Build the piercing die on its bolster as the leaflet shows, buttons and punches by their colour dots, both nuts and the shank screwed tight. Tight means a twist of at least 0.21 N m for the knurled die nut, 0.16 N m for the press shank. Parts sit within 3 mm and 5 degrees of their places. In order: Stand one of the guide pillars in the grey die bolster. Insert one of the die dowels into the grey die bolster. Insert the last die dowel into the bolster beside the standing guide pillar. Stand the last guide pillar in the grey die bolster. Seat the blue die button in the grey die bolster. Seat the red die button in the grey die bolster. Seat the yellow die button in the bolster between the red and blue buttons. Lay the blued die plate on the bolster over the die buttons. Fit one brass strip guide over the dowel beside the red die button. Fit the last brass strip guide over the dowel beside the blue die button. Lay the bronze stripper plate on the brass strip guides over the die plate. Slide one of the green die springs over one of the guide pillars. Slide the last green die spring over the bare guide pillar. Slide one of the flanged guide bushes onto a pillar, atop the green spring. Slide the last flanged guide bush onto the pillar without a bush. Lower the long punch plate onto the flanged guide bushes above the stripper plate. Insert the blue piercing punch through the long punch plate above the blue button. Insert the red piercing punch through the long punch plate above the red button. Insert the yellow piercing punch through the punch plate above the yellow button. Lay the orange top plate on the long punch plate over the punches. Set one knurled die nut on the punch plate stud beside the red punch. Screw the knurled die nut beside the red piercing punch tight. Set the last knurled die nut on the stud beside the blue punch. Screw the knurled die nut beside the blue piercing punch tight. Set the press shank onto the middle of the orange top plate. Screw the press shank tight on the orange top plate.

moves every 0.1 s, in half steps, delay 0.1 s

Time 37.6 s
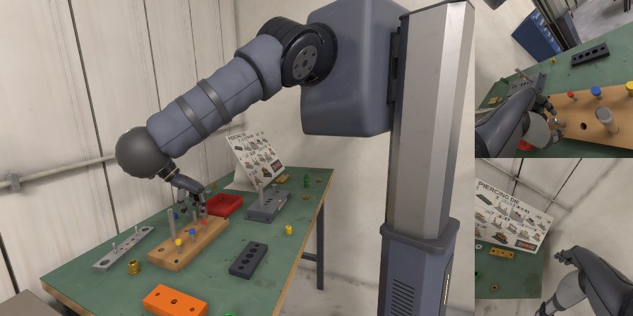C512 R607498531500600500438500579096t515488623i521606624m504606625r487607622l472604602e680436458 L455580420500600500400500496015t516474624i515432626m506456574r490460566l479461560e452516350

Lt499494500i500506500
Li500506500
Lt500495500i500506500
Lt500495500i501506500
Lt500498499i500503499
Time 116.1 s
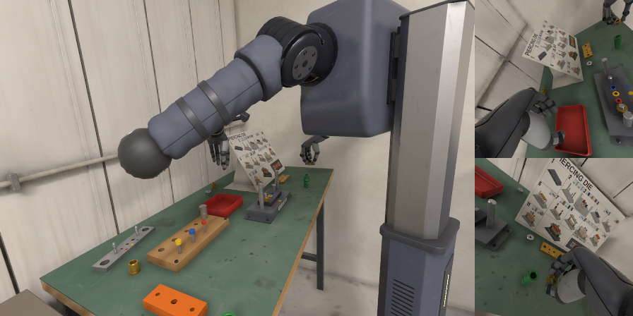C512 R575566504500600500421500561016t515532624i521561626m504563626r488556622l472558609e671485492 L481548450500600500496500400035t515478625i521428625m504428626r487428621l472425609e452517352

R421476439e439584528
R419478438
R419478440 L500500500
R421478439
R421478439
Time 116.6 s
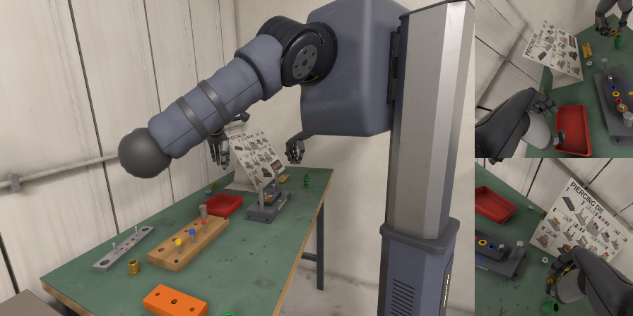C512 R554559487500600500421500562016t515532624i521561626m504563626r488556622l472558609e653509498 L482548450500600500496500400035t515478625i521428625m504428626r487428621l472425609e452516352

R419480438
R419488438e372566498
R421498439e380554489
R435524450e413544478
R452550464e453536472
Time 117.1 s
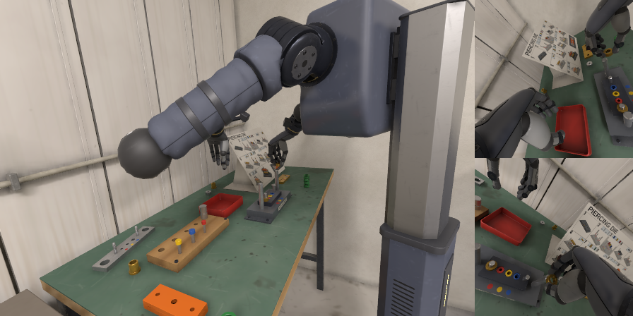C512 R534556472500600500421500562016t515532624i521561626m504563626r488556622l472558609e621529498 L481548450500600500496500400035t515478625i521428625m504428626r487428621l472425609e452517352

R477562481e488524477
R495562493
R502552500t500511497
R507550497t501512496m500496498
R509550496495500497500
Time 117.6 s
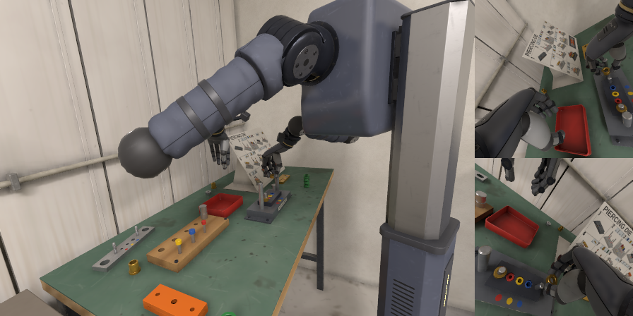C512 R527567467499600504421497561016t515532624i521561626m504563626r488556622l474552606e615534493 L482548449500600500496500400035t515478625i521428625m504428626r487428621l472425609e452516352

hold
hold
hold
R511522494
R511502494487500501500
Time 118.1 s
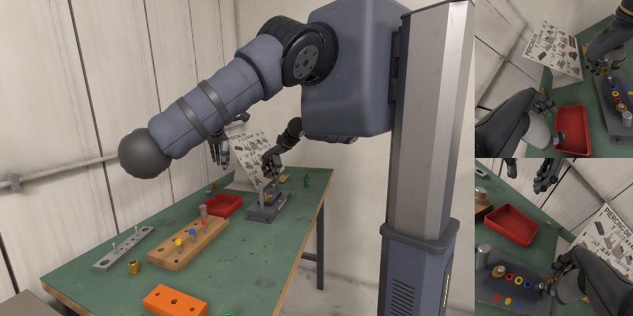C512 R527568467501600506421497561016t515532624i521561626m504564625r488556622l475550605e614535493 L482548449500600500496500400035t515478625i521428625m504428626r487428621l472425609e453517352

R506492499489496502500
R504484501491488502500
R504486501493476503500
R504492501497466504500e529464527
R502498500500462502500
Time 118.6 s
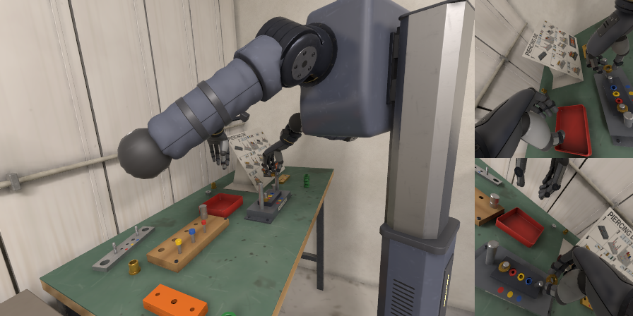C512 R528565467501600501413500550015t515532624i521561626m504564625r488556622l472558609e617532495 L481548450500600500496500400035t515478625i521428625m504428626r487428621l472425609e452517352

R502500500498462500500
R502500500498462500500
R500500500500462502500
R502504498500460500500
R502508500500460500500
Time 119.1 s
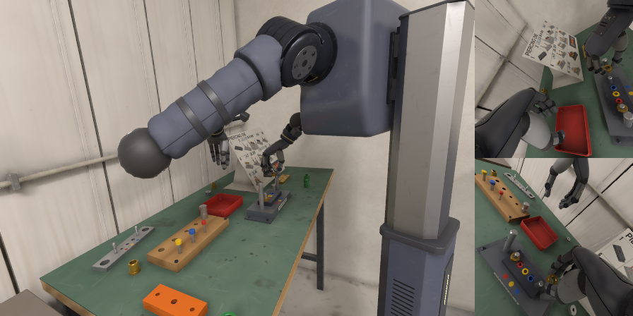C512 R528565467500600501401500515015t515532624i521561626m504564625r488556622l472558609e623524502 L481548450500600500496500400035t515478625i521428625m504428626r487428621l472425609e452516352

R500520500498462500500
R500530500498466500500
R500532500500480502500
R502528500
R502516500500500500500
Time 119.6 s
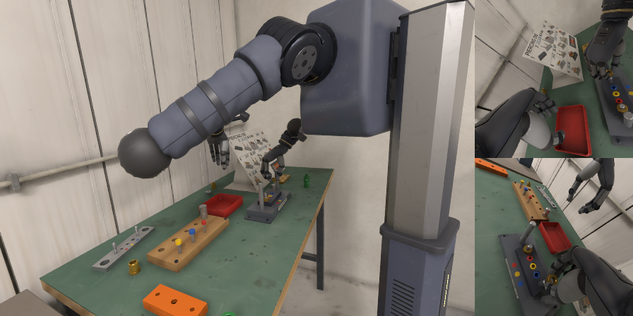C512 R528571467499600500401500488015t515532624i521561626m504564625r488556622l472558609e625519505 L481548450500600500496500400035t515478625i521428625m504428626r487428621l472425609e452516352

hold
hold
R498504498
R499508496
R501508496
R500508498
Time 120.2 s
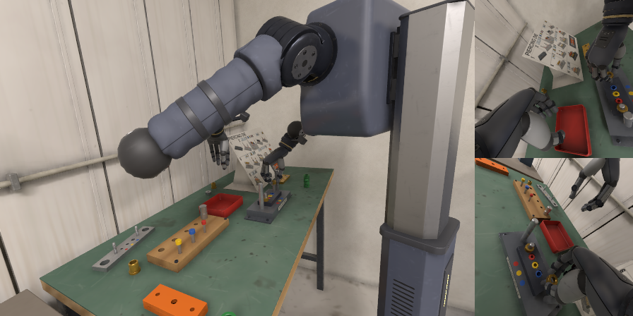C512 R528573466500600500401500488015t515532624i521561626m504564625r488556622l472558609e625520504 L481548450500600500496500400035t515478625i521428625m504428626r487428621l472425609e452516352

R500510498
R500510500
hold
hold
hold
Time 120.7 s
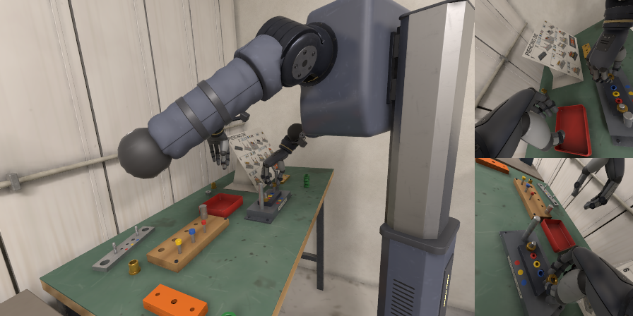C512 R528576466500600500401500488015t515532624i521561626m504564625r488556622l472558609e625521503 L481548450500600500496500400035t515478625i521428625m504428626r487428621l472425609e452516352

R500508498
R500518498
R500522500e498502500
R500520500
R500514502
R500510500
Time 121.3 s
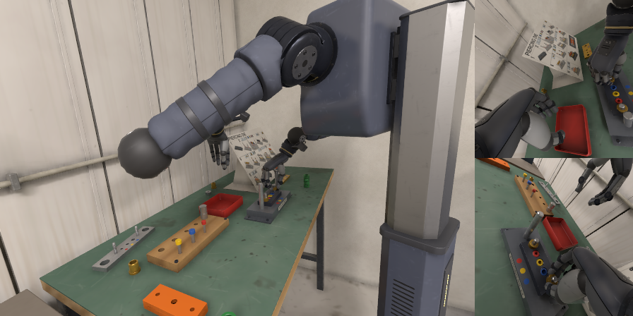C512 R528580466500600501401500488015t515532624i521561626m504564625r488556622l472558609e625522503 L481548450500600500496500400035t515478625i521428625m504428626r487428621l472425609e452517352

R500508500
R502506500
R502504500
hold
hold
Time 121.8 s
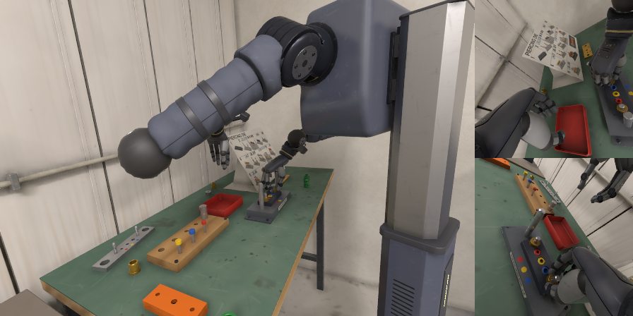C512 R528582466499600500401500488015t515532624i521561626m504564625r488556622l472558609e625522502 L481548450500600500496500400035t515478625i521428625m504428626r487428621l472425609e452517352

Rt500506499i500496499m500498500
Rt500499500i500499500m500499500
Rt500499500i500502500m500502500r500502500l500502500
Rt500498500i500503500m500503500r500503500l500503500
Rt500497500i500505500m500504500r500505500l500505500
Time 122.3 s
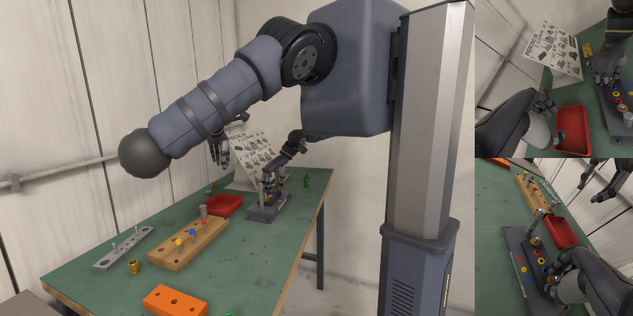C512 R528582466499600500401500488019t515530624i521562626m504565626r488557622l472559609e625522502 L482548450500600500496500400035t515478625i521428625m504428626r487428621l472425609e452517352

Rt500492500i500511500m500508500r500510500l501509500
Rt500482499i500520499m500513499r500521500l499516501
Rt500477499i500524498m500517499r500518500l500520500
Rt500484499i500514499m501519498r500512500l500516500
Rt500495500i500505500m500509500r500507500
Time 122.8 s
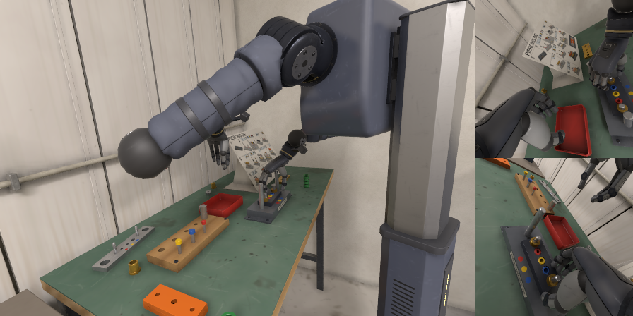C512 R529582466500600500401500488058t515510624i521585624m504581625r488578622l472579610e625522502 L481548450500600500496500400035t515478625i521428625m504428626r487428621l472425609e452517352

Rt500502501i500497501m500500501l500504499
Rt500504501i500496501m500494501
hold
Ri500497500
R500500500i500498500
hold
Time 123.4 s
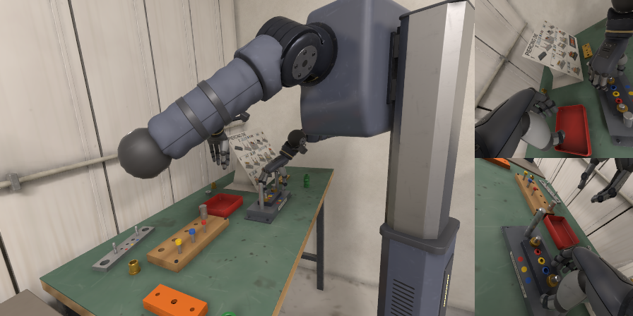C512 R528582466500600500401500488057t515511624i521582625m504583625r488583622l472586609e625522502 L481548450500600500496500400035t515478625i521428625m504428626r487428621l472425609e452517352

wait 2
R500488500
R502466502500504500500
R508452522500508500500
R516450548500514500500i500501500
R524460572500520500500
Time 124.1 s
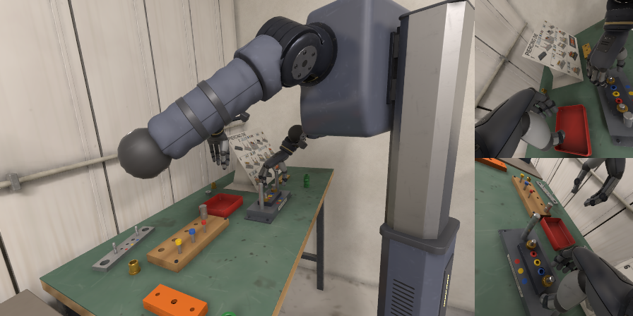C512 R529576468500600501400500491057t515511624i521582625m504583625r488583622l472586609e627520504 L481548450500600500496500400035t515478625i521428625m504428626r487428621l472425609e452517352

R530476590498522500500
R533488599498522500500
R534494601500522500500
R533498599500522500500
R533500599500522500500
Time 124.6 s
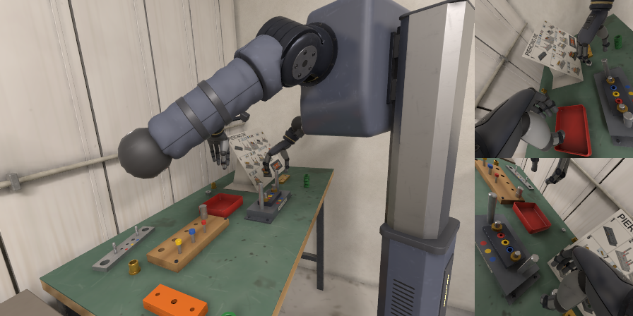C512 R537569492500600500401500511057t515511624i521583625m504583625r488583622l472586609e639509506 L482548450500600500496500400035t515478625i521428625m504428626r487428621l472425609e452517352

R534502601500524500500
R534504601500524498500e522472501
R533514599500522500500e514480501
R532530592502522500500e506494499
R527546577502522500500
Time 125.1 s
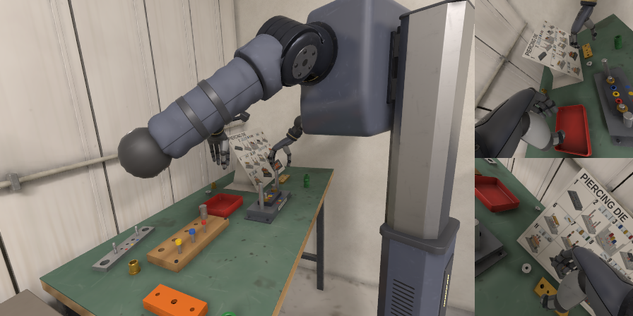C512 R546571519500600499405500532057t515511624i521583625m504583625r488583622l472586609e646502506 L482548450500600500496500400035t515478625i521428625m504428626r487428621l472425609e452516352

R519556557500520500500
R511560533500516500500
R505552515502512498500
R503534505
R500514500500502500500
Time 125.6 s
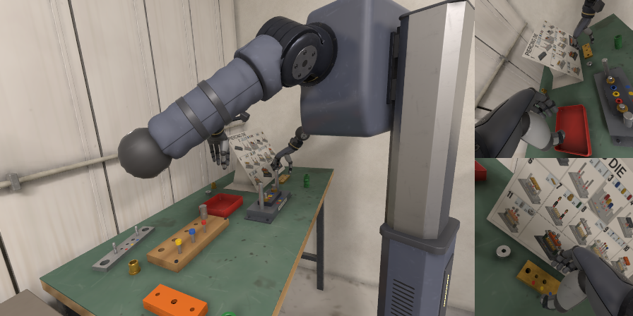C512 R550585533500600499412500547057t515511624i521583625m504583625r488583622l472586609e644507504 L482548450500600500496500400035t515478625i521428625m504428626r487428621l472425609e452517352

hold
R500500500
hold
R500506500
R498518500502502500500
